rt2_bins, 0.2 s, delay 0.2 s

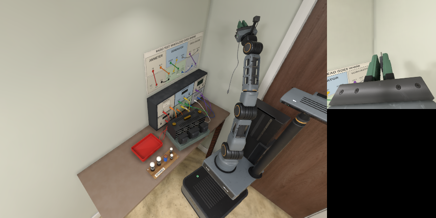R -160 -358 771, -41 -84 36, -84 50 20, 10. Base. Camera 773 239 1039, -41 -61 -68, -84 55 1

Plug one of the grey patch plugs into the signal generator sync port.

0 128 128 128 128 128 128 255 128 128 128
